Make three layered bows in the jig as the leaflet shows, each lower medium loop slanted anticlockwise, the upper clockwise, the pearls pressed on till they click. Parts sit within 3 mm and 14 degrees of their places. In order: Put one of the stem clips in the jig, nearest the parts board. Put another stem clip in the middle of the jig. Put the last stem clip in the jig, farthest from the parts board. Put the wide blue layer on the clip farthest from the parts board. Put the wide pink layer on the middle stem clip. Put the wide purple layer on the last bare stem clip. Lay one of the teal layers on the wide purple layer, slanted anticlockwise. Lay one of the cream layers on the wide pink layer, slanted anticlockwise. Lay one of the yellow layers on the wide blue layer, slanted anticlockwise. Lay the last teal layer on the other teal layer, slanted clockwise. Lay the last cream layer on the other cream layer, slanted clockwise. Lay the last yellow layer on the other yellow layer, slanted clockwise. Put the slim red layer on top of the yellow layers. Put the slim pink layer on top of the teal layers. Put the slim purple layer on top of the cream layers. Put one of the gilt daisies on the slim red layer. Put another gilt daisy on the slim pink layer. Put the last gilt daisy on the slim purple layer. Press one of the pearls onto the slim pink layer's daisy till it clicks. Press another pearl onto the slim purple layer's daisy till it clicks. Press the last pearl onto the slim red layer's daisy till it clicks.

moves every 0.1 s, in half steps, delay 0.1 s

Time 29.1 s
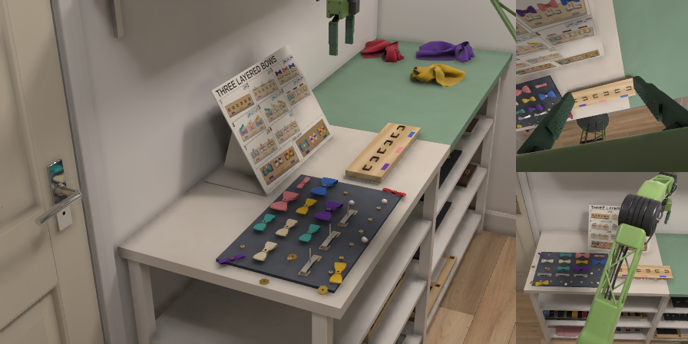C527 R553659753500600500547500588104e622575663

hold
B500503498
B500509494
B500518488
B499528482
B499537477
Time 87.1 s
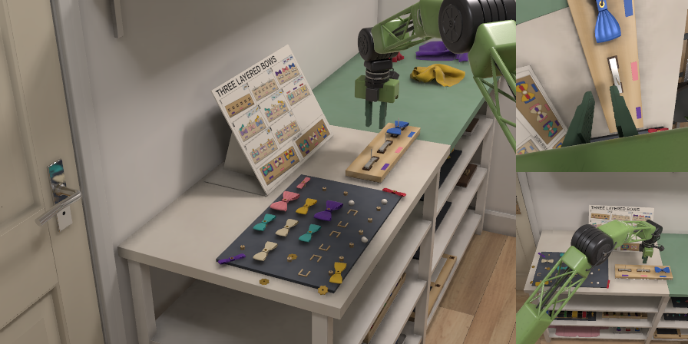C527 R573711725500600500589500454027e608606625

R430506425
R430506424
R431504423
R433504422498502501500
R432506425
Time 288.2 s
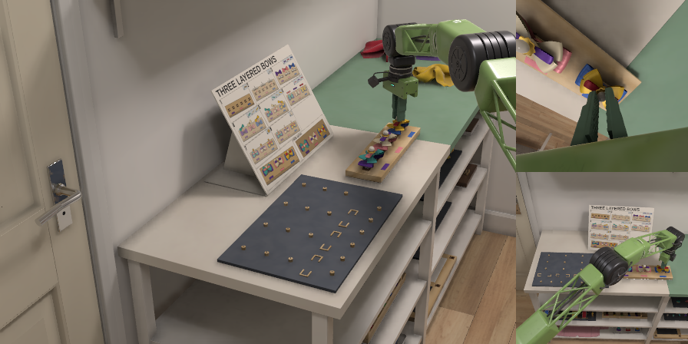C527 R595716750501600500460500592013e618633639

R500502500500500500509
hold
hold
R500498500
R500480500
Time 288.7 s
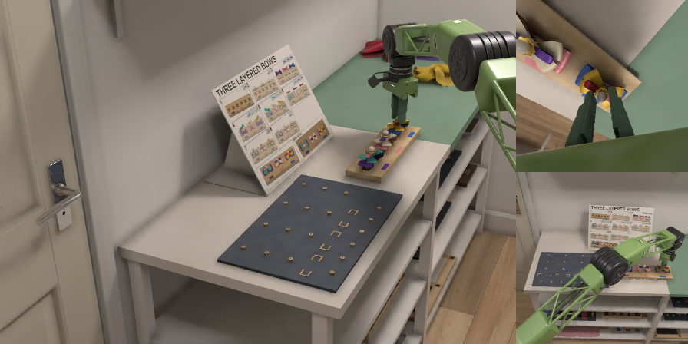C527 R595716750501600500460500592022e618633639

R495462496
R474456480
R448462459
R431468443
R423474438
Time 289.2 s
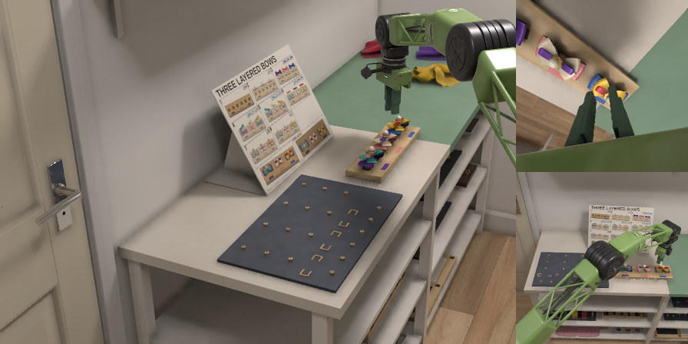C527 R587707743501600500460500592022e615625634

R422480434
R420482435
R420482435
R420484435
R419484434
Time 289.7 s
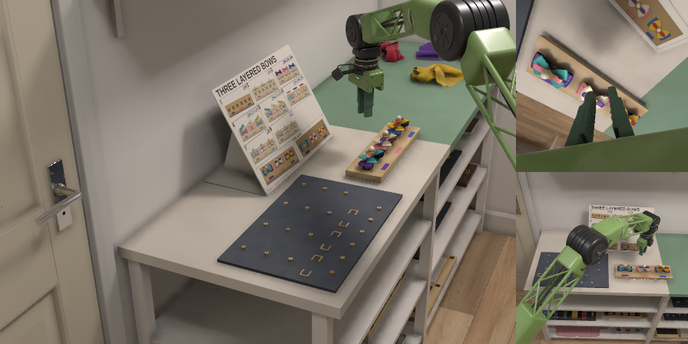C527 R565702725501600500460500592022e603609622

R419482434
R420484435
R421482437
R423484438
R430484442
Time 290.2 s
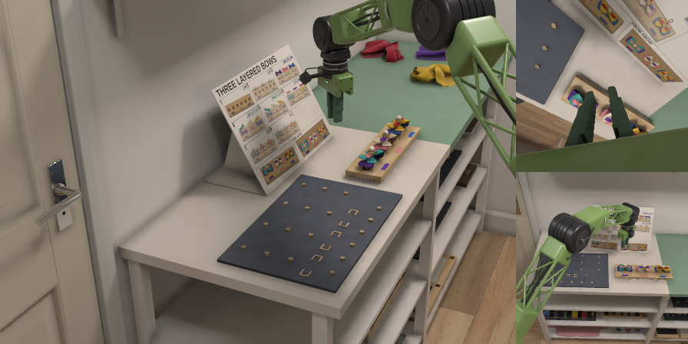C527 R543697707501600500460500592022e591599610

R441486451
R454492463
R469494475
R480494483
R489498492
